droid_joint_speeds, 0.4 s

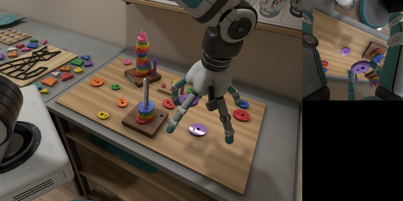R joints 21 12 112 8 58 -109, 502 -138 190, 1 12 -99, 11 99 12, 137, tips 0 -118 127, 109 -36 131, 36 43 147, -36 41 147, -109 -36 131. Torso joints 677. Base. Camera 157 -409 570, 44 62 -65, 83 -56 3

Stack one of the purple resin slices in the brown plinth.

[-0.32, -0.28, 0.03, 0.01, 0.32, -0.48, 0.23, 0.000, 0.000, 0.000, 0.000, 0.000, 0.000, 0.000, 0.000, 0.000, 0.000, 0.000, 0.000, 0.000, 0.000, 0.000, 0.000, 0.000, 0.000, 0.000]
